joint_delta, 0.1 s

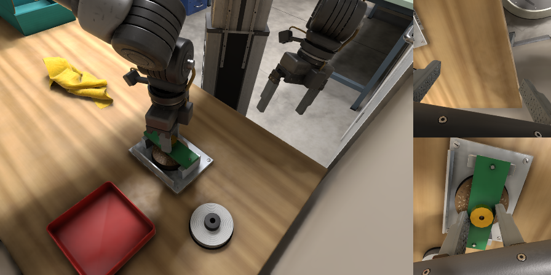R joints 57 30 -97 103 -72 -32 87, 386 -199 71, 0 0 -100, -95 31 0, 37. L joints -12 1 -32 122 8 -95 40, 318 59 117, 18 -24 -95, -26 92 -28, 110. Torso joints 924. Camera 746 -163 514, -64 8 -77, 3 100 8

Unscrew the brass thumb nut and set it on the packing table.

R497501502500499497789500 L500500500499500501499500 T501
